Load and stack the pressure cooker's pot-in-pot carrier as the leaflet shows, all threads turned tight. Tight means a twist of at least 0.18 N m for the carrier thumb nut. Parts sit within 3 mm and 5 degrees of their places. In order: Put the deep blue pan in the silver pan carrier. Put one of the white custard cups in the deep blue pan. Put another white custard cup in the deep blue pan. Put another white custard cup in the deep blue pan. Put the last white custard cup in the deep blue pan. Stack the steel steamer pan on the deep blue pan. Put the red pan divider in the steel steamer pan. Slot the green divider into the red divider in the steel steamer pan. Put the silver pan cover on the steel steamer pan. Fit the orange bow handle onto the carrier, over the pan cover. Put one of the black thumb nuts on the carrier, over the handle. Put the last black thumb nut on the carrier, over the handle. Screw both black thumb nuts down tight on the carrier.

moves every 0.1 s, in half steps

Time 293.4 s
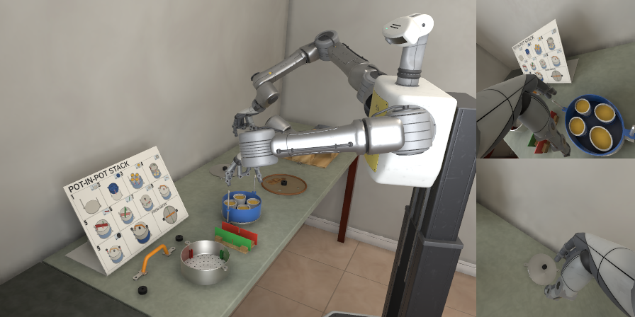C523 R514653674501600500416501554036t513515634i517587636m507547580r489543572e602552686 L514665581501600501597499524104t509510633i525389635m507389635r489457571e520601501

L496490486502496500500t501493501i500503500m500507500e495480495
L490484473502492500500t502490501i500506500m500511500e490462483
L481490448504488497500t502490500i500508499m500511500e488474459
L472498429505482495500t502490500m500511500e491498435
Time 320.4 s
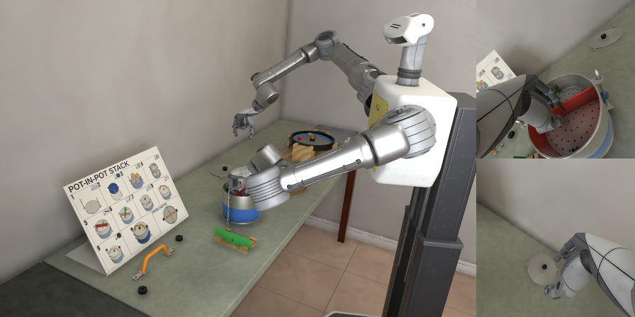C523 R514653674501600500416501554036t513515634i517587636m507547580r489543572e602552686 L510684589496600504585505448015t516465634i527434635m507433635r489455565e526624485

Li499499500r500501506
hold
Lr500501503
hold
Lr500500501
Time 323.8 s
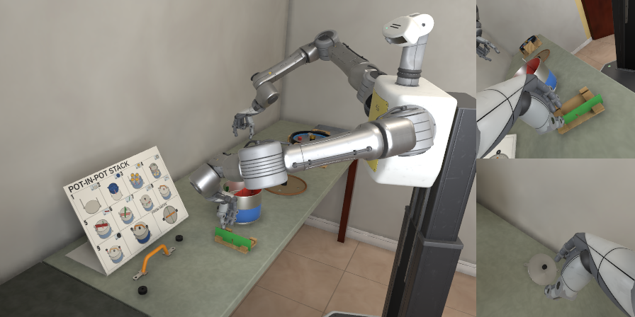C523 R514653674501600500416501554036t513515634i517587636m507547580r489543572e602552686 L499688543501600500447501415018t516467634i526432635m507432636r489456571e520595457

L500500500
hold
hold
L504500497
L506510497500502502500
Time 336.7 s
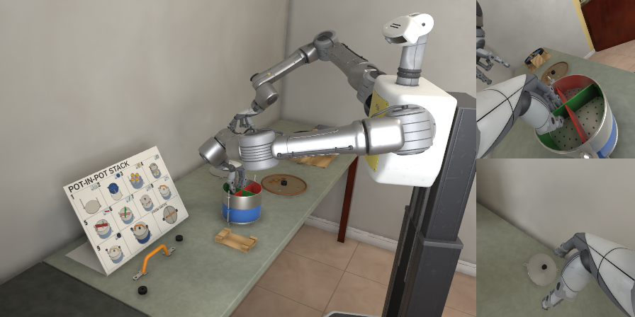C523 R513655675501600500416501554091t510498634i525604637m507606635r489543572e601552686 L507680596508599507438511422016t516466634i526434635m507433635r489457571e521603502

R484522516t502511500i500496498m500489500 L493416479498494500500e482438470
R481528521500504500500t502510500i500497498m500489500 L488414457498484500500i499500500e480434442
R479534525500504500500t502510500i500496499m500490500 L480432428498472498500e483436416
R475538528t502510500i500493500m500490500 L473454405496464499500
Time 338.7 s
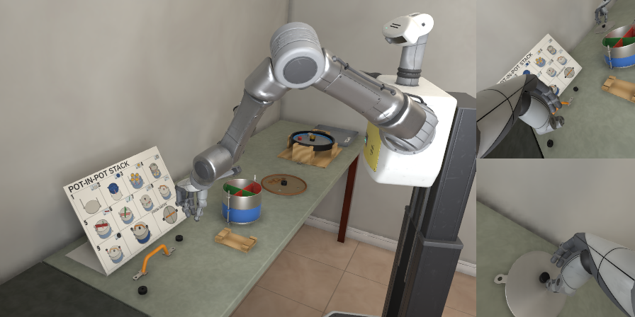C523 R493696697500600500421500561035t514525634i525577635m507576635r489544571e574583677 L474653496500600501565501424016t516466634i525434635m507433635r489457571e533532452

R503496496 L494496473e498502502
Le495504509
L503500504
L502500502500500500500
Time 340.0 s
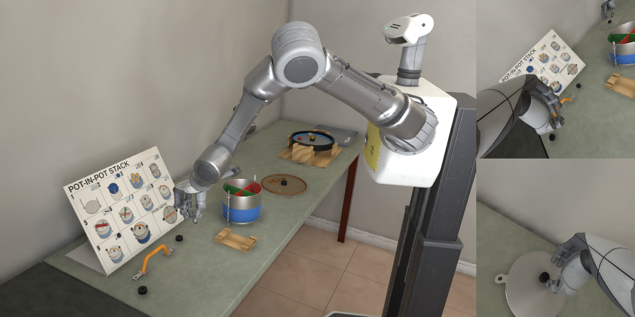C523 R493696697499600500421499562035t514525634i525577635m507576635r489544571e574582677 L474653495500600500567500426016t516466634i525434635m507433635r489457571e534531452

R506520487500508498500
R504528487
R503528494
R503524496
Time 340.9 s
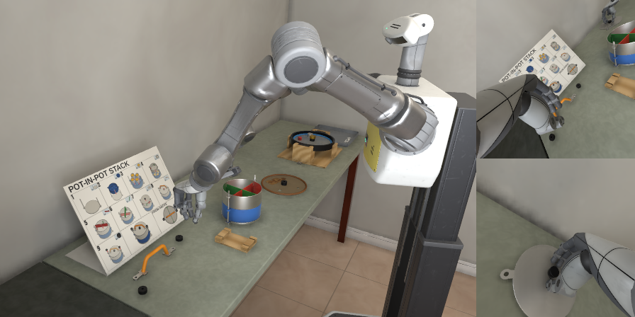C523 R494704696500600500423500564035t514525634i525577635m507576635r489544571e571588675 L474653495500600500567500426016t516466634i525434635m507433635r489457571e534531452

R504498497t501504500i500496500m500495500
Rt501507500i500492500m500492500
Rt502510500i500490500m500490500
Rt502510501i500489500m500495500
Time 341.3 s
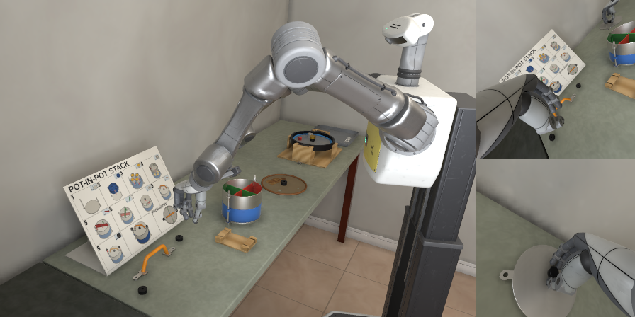C523 R494704696500600500423500564022t515530634i525570635m507568635r489544571e571588675 L474653495500600500567500426016t516466634i525434635m507433635r489457571e534531452

Rt499497500i500495500m500495500
Rt500500499i500499500m500498500
Rt501508497i499497498m500495498r500500499
Rt502518495i499495498m500494497r500500497
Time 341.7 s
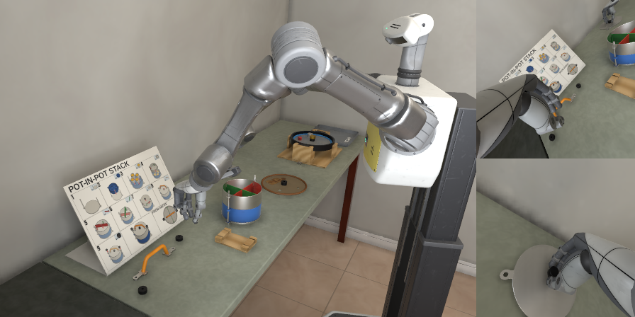C523 R494704696500600500423500564018t515531634i525565635m507565635r489544571e571588675 L474653495500600500567500426016t516466634i525434635m507433635r489457571e534531452

Rt502522493i499492497m499492496
Rt502520494r500500497
Rt502519494m499491496r500500497
Rt502519494r500500497
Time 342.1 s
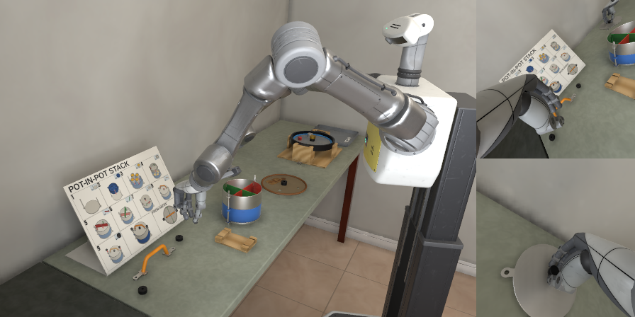C523 R494704696500600500423500564015t516534634i526565635m506565635r489544567e571588675 L474653495500600500567500426016t516466634i525434635m507433635r489457571e534531452

Rt501518494r500500497
Rt501518494r500501497
R504494497t501518494i498491497r500501497
R504480497t501518494r500501497
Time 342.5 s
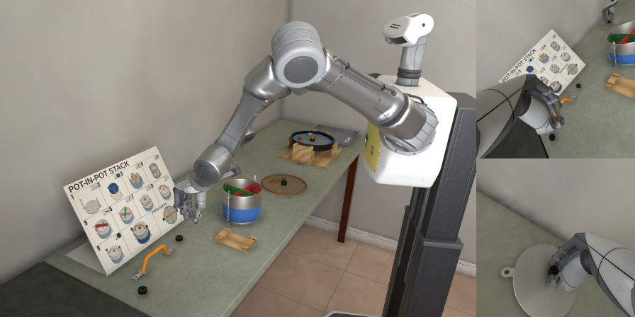C523 R494704696500600500423500564015t516534634i526565635m506565635r489544563e571588675 L474653495500600500567500426016t516466634i525434635m507433635r489457571e534531452

R503458496t501518494
R504430483502502502500t501518494r500501498
R508410469502504500500t501518494e511432509
R513408444500506500500t501518494r499502499e511428505
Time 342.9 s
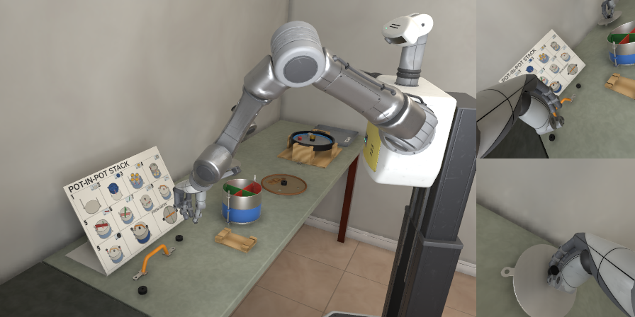C523 R494691693500600501424499565015t516534634i525565635m506565635r489546561e574577678 L474653495500600500567500426016t516466634i525434635m507433635r489457571e534531452

R516418423500508500500t501518494
R520436409500510498500t501518494
R521446400500512498500t501518494
R520458394500512498500t501518494
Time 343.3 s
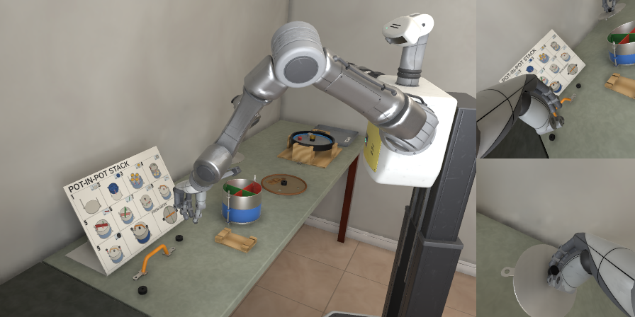C523 R498677675499600501429499570015t516534634i525565635m506565635r488547560e576566678 L474653495500600500567500426016t516466634i525434635m507433635r489457571e534531452

R522464392500514498500t501518494
R522466390500514498500t501518494e462482469
R521468388500512498500t501518494e455482462
R521468388500512498500t500518494
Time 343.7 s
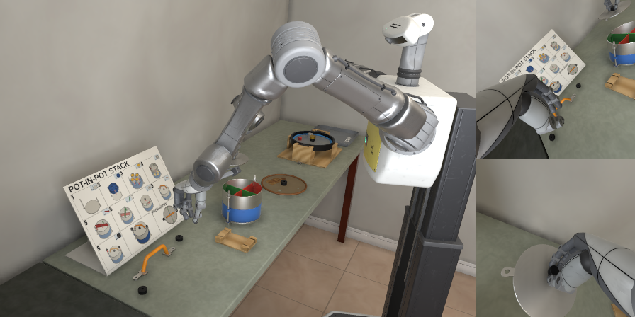C523 R502670652499600501436499577015t516534634i525565635m506565635r488547560e570561672 L474653495500600500567500426016t516466634i525434635m507433635r489457571e534531452

R523468388500512498500t500518494
R524468390500514498500t500518494
R522470390500514498500t500518494
R522470390500512498500t500518494
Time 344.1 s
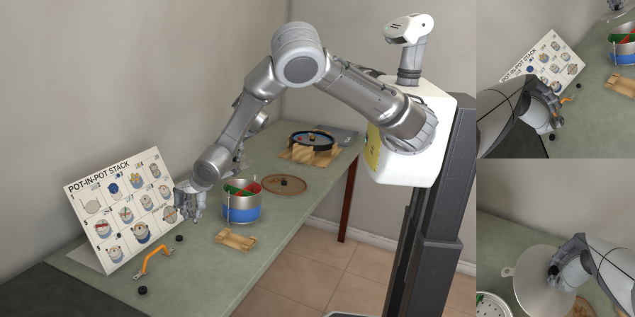C523 R506663629500600501444499583015t516534634i525565635m506565635r488547560e560559663 L474653495500600500567500426016t516466634i525434635m507433635r489457571e534531452

R524470390500512498500t500518494e442494429
R523474388500514498500t500518494
R521482388500514498500t500518494
R520498396500512498500t500518494
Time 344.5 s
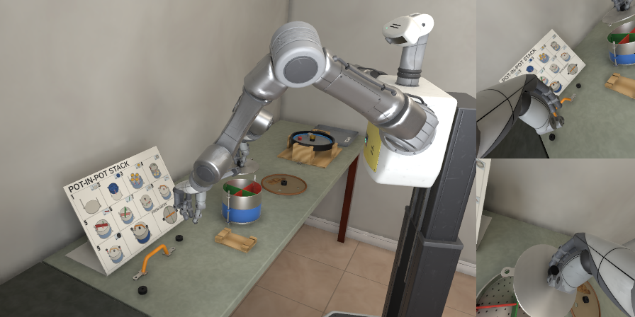C523 R510658606500600501453499588015t516534634i525565635m506565635r488547560e548559648 L474654495500600500567500426016t516466634i525434635m507433635r489457571e534531452

R518514409500510500500t500518494
R514530442t500518494
R509536475498502500500t500518494
R505524495t500518494
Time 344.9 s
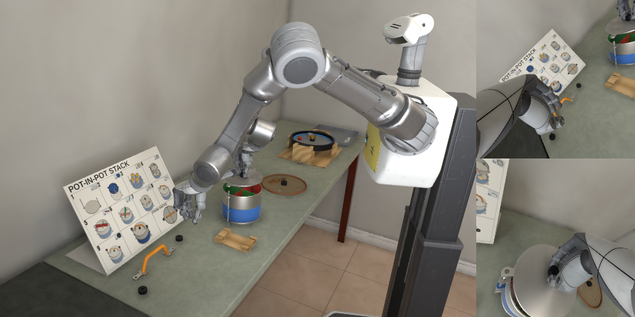C523 R512664592500600501457499590015t516534634i525565635m506565635r488547560e541565636 L474654494500600500567500426016t516466634i525434635m507433635r489457571e534531452

Rt500518494
R502498502500500500500t499518494
Rt499518494
R502498502t499518494
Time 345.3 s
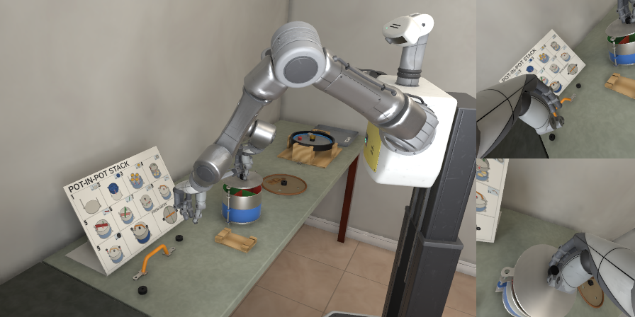C523 R513665592501600501457500590015t516534634i525565635m506565635r488547560e541566636 L474653495500600500567500426016t516466634i525434635m507433635r489457571e534531452

R503502504t499518494
R503506506500498502500t499518494
R504508503t499518494
R504510501t499518494
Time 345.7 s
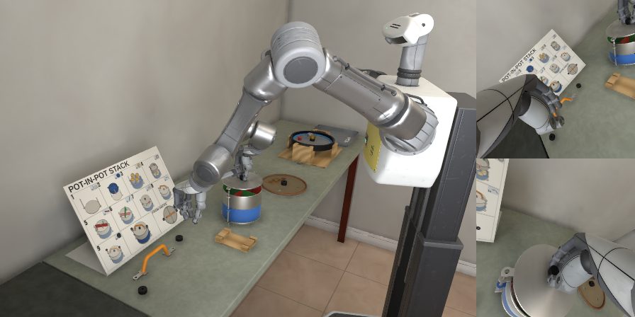C523 R513666592500600501456499590015t516534634i525565635m506565635r488547560e541567636 L474654495500600500567500426016t516466634i525434635m507433635r489457571e534531452

R502512502t499518494
R502512502t499518494
R502514500t499518494
R502516500t499518494
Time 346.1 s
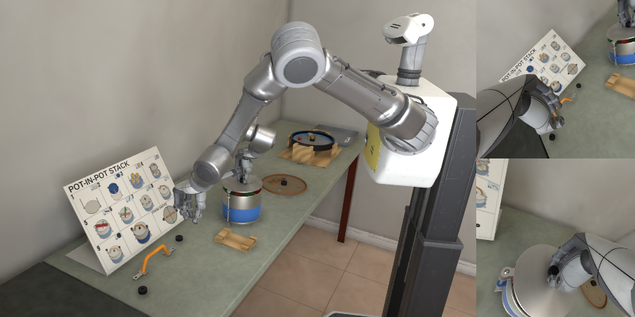C523 R513670593500600501456499590015t516534634i525565635m506565635r488547560e540569636 L474654495500600500567500426016t516466634i525434635m507433635r489457571e534531452

R502518502t499518494
R504518501t499518494
Rt498518494
R502500500t498518494
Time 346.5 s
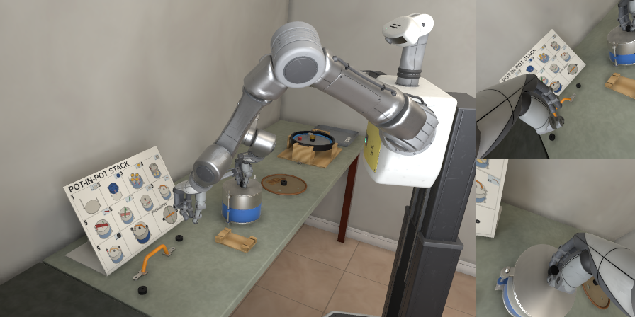C523 R513673593500600501456499590015t516534634i525565635m506565635r488547560e540572635 L474654495500600500567500426016t516466634i525434635m507433635r489457571e534531452

Rt498518494
Rt498518494
Rt498518494
Rt498518494
R501500504t498518494
Rt498518494
R503500504t498518494
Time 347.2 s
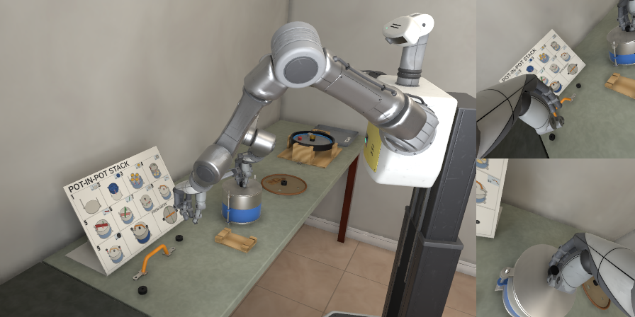C523 R513673593500600501456499590015t516534634i525565635m506565635r488547560e540572635 L474654494500600500567500426016t516466634i525434635m507433635r489457571e534531452

Rt498518494
Rt498518494
Rt498518495
Rt498518495
Rt498510497i499495498m500495498
R502502502t500501500i500499500m500499500
Rt500499500i500501500m500501500
hold
Rt500499500i500501500m500501500
Ri500501500m500501500
Rt499495500i500505500m500505500
Rt499491500i500508500m500510500r500498505
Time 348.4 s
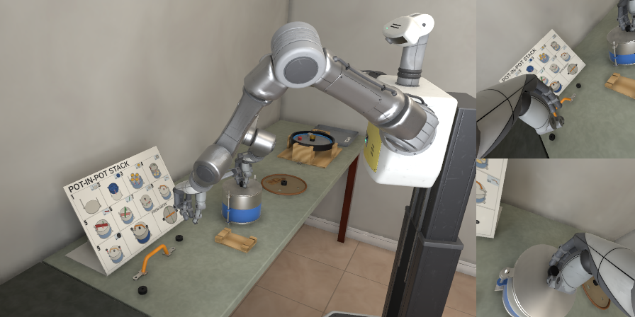C523 R513673593500600501456499590020t515532634i526569635m506568635r488547560e540572635 L474654494500600500567500426016t516466634i525434635m507433635r489457571e534531452

Rt498490500m500508500r501497507
Rt498491500r501497507
Rt499493500i500502500m501502500r500499506
Rt499495501
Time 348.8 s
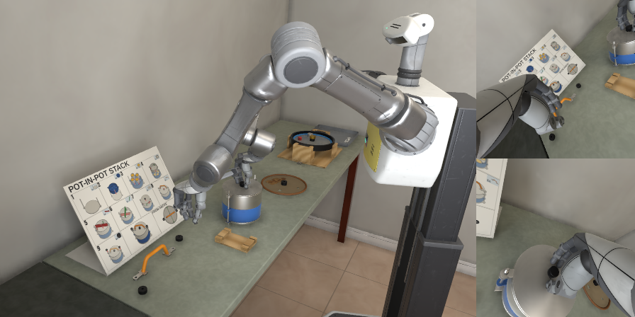C523 R512673593500600501456499590036t514523633i526575635m506575635r489544568e540572635 L474654495500600500567500426016t516466634i525434635m507433635r489457571e534531452

Rt500498501r500500503
Rt500506500i500498500m500498500r500500501
Rt501513498i499494499m500494498r500500498
Rt501519496i499492498m499491497r500500497
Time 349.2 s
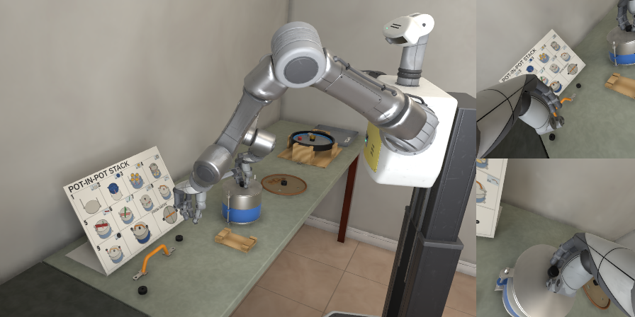C523 R513673593500600501456499590025t515530633i525572634m507572634r489544570e540572635 L474654494500600500567500426016t516466634i525434635m507433635r489457571e534531452

Rt500499501i500503501m500502501r500500501
R502490502t499492502
R500472502t498490502
R504458516500498500500t499496501
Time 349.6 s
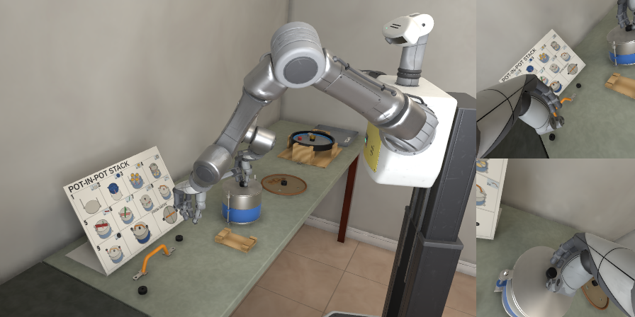C523 R512670593500600501456499590035t514525634i525576636m507575636r489544571e540570636 L474654495500600500567500426016t516466634i525434635m507433635r489457571e534531452

R512452547500494500500t500499500
R518458576500494500500t500501500
R519468594500492500500
R520480602500492500500t500501500e561464583
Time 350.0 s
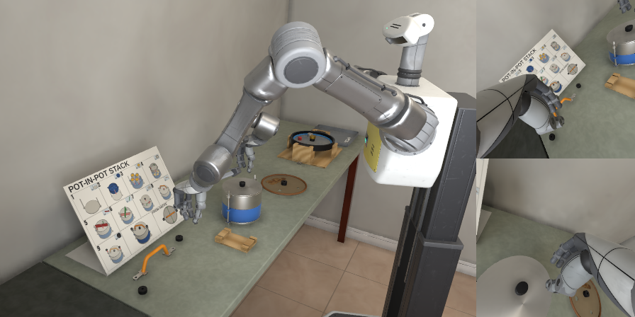C523 R516662610500600501451499587034t514525634i525576636m507575636r489544571e549561649 L474653495500600500567500426016t516466634i525434635m507433635r489457571e534531451

R520484602500492500500e567468580
R521486600500492500500e570474573
R522486602500492500500
R520486602500490500500
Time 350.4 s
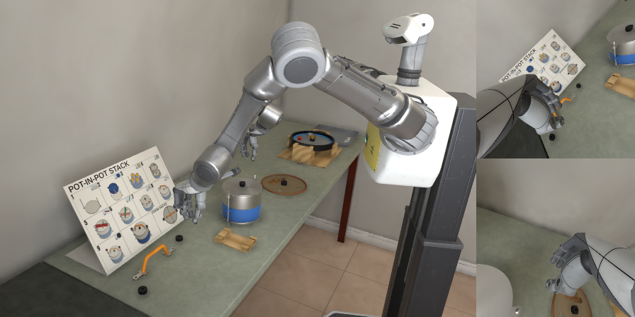C523 R520659632500600500446500584034t514525634i525576636m507575636r489544571e565555666 L474654495500600500567500426016t516466634i525434635m507433635r489457571e534531451

R522488602502490500500
R521488600502492500500
R519486600500492500500
R519486600500492500500
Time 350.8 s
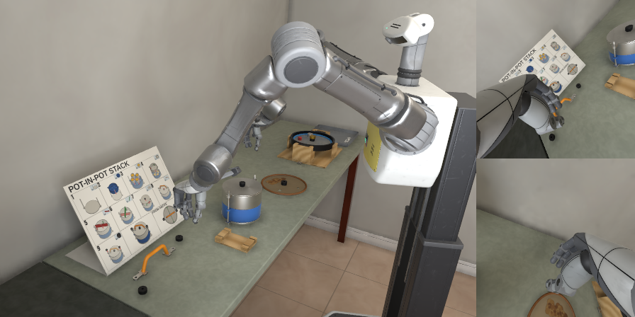C523 R524657654500600500440500580034t514525634i525576636m507575636r489544571e586552680 L474653495500600500567500426016t516466634i525434635m507433635r489457571e534531452

R521488600500492502500e585492535
R521488600500492502500
R519486600500492500500
R518486592500492500500
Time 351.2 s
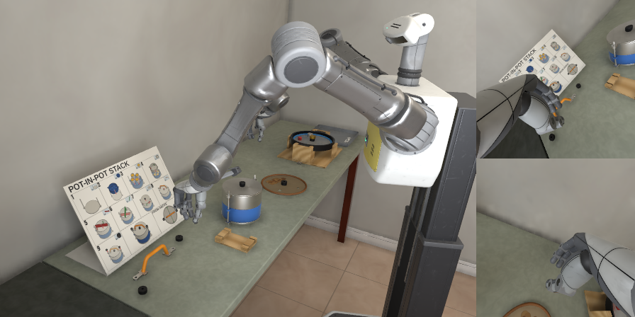C523 R528655676500600500435500576034t514525634i525576636m507575636r489544571e605551687 L474653495500600500567500426016t516466634i525434635m507433635r489457571e534531452

R517488578502492500500
R513492555
R507494525500498502500
hold
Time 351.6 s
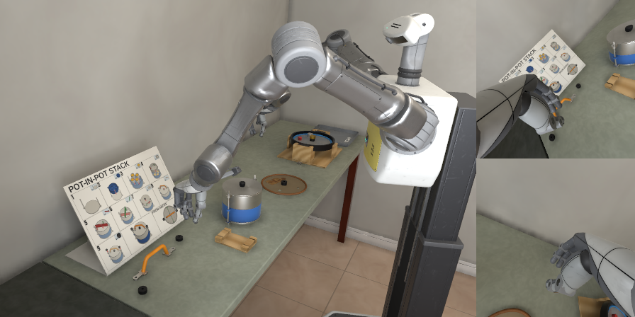C523 R530654686500600500432500574034t514525634i525576636m507575636r489544571e615551689 L474653495500600500567500426016t516466634i525434635m507433635r489457571e534531452

R502498498
hold
B501503500
B505514500
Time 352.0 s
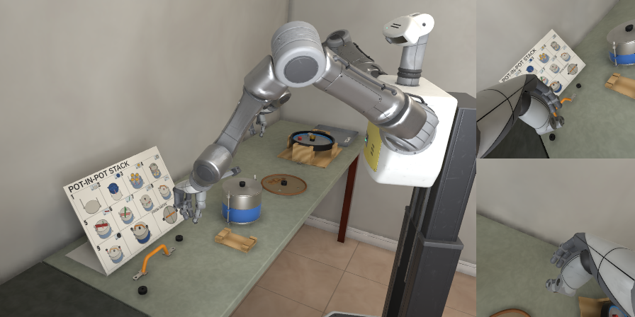C523 R530654686499600500432500574034t514525634i525576636m507575636r489544571e615551688 L474653494500600500567500426016t516466634i525434635m507433635r489457571e533531451

B510528500
B514537501
B513536501
B509526501
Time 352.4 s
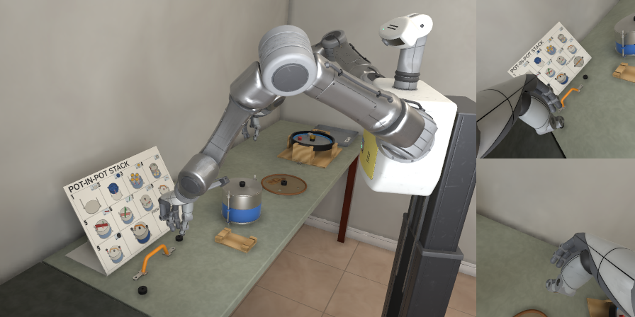C523 R521653670500600501432499573034t514525634i525576636m507575636r489544571e608551676 L465655478500600501567500426016t516466634i525434635m507433635r489457571e527532437

hold
hold
hold
hold
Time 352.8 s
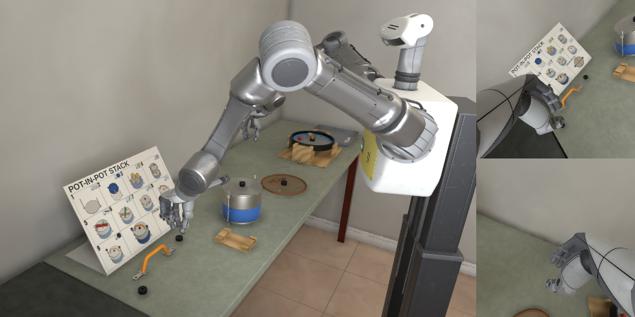C523 R523654672499600500432500574034t514525634i525576636m507575636r489544571e608552673 L467652481500600500567500426016t516466634i525434635m507433635r489457571e526531436

hold
hold
hold
hold
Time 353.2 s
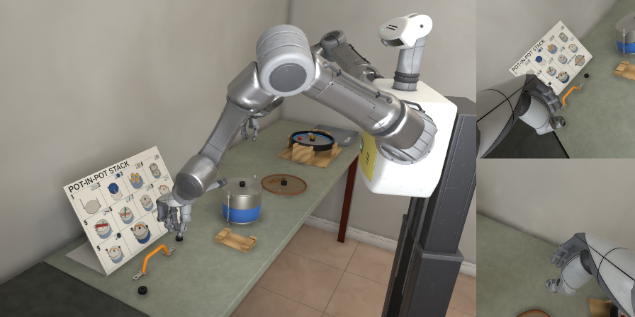C523 R521653669500600500432499573034t514525634i525576636m507575636r489544571e607551673 L465654478500600500567500426016t516466634i525434635m507433635r489457571e526532435

hold
hold
B499502500
B493510500
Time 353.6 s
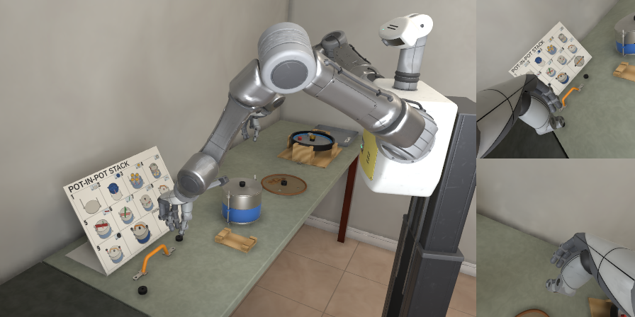C523 R522654670499600500432500573034t514525634i525576636m507575636r489544571e607551673 L466653479500600500567500426016t516466634i525434635m507433635r489457571e526531436

B484522500
B476533501
B474537501
B476533500
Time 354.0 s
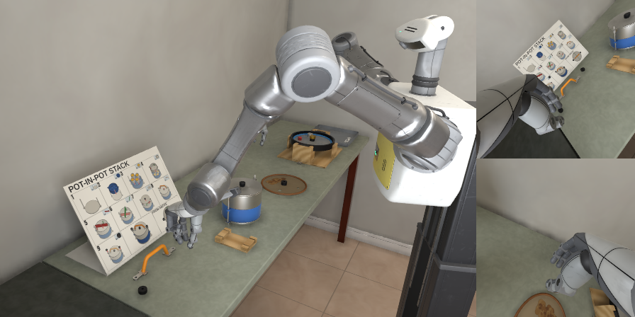C523 R530653653499600500432499573034t514525634i525576636m507575636r489544571e614551660 L475653462500600501567501426016t516466634i525434635m507433635r489457571e533531421

B484522500
hold
hold
hold
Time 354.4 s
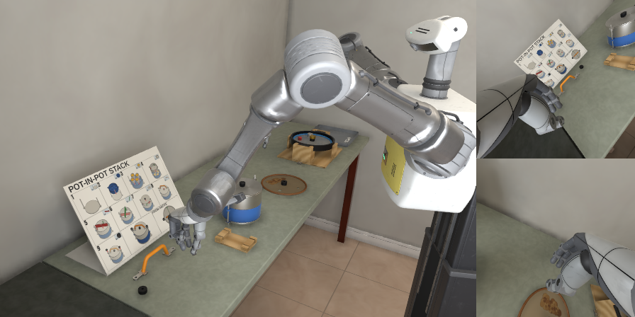C523 R531654651500600500432500573034t514525634i525576636m507575636r489544571e616552653 L476654460500600500567500426016t516466634i525434635m507433635r489457571e536532416

hold
hold
hold
hold
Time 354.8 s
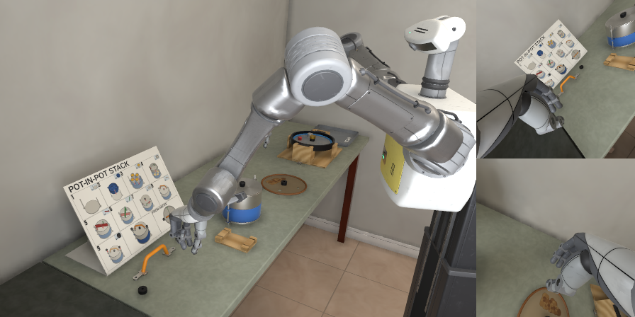C523 R532653650499600500432499573034t514525634i525576636m507575636r489544571e617551654 L477653459500600500567500426016t516466634i525434635m507433635r489457571e536531416

hold
hold
hold
B500499500
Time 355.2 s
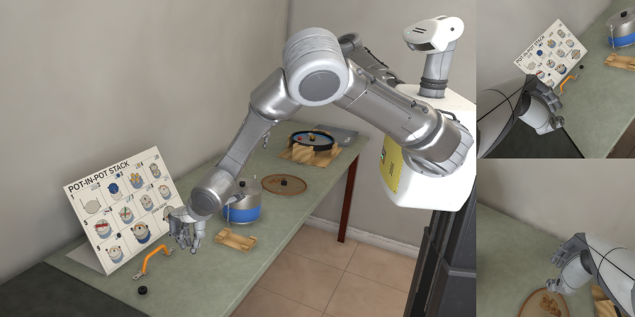C523 R531654651500600500432500573034t514525634i525576636m507575636r489544571e617551654 L476654459500600500567500426016t516466634i525434635m507433635r489457571e536531416

B500491500
B499478500
B499465500
B500455500
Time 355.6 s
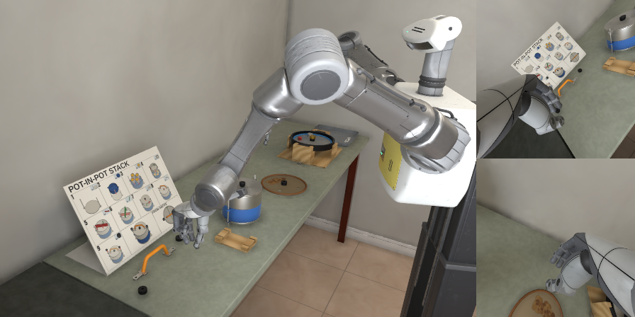C523 R533653660499600501432499573034t514525634i525576636m507575636r489544571e618551662 L478654469500600501567501426016t516466634i525434635m507433635r489457571e537531424

B500447500
B499443500
B499443500
B500446500
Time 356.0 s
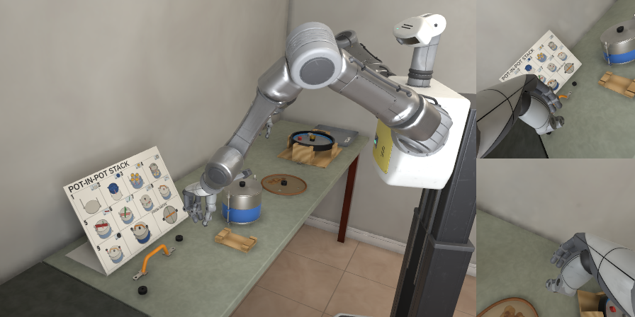C523 R537654686499600500432500573034t514525634i525576636m507575636r489544571e622551685 L482653494500600500567500426016t516466634i525434635m507433635r489457571e541531448

B500452500
B499461500
B499473500
B500487500
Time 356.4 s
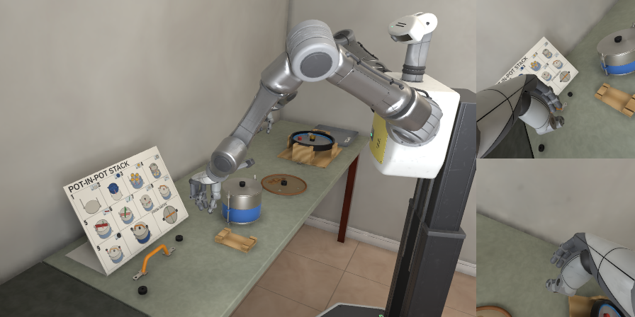C523 R539654701499600500432500573034t514525634i525576636m507575636r489544571e624551702 L484653510500600500567500426016t516466634i525434635m507433635r489457571e543531464

hold
hold
hold
hold
